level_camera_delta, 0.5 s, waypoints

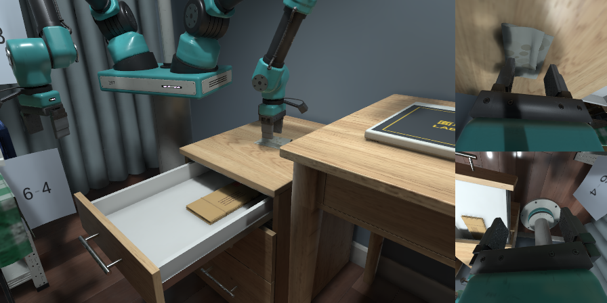R -485 260 775, 0 100 0, -91 0 42, 94. L 141 365 996, 0 100 1, -58 0 -81, 54. Camera 1011, -1 40 92, 100 3 0

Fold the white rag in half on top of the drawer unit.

R500500500 L503479509500391500500
